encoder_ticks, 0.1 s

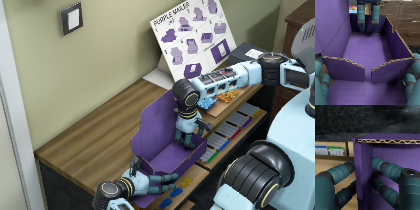R joints 75 15 -86 87 71 -100 -24, 460 -41 824, 2 -19 -98, -9 98 -19, 10, tips 19 -14 130, 19 12 130, -19 13 130, -19 -13 130. L joints 6 35 -9 94 107 -77 9, 444 145 827, 8 -95 -29, -100 -9 1, 112, tips 19 69 130, 19 -69 129, -19 -69 130, -19 69 130. Torso joints 630. Base. Camera -275 907 1879, 54 -58 -61, -73 -69 1
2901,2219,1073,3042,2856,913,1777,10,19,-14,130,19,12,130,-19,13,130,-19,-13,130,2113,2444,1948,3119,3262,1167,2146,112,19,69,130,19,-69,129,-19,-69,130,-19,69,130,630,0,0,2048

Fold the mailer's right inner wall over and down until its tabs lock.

2889,2256,1100,3072,2871,944,1764,8,19,-14,130,19,11,130,-19,12,130,-19,-11,130,2113,2444,1948,3120,3261,1169,2147,107,19,66,131,19,-66,131,-19,-70,129,-19,68,130,630,0,0,2048
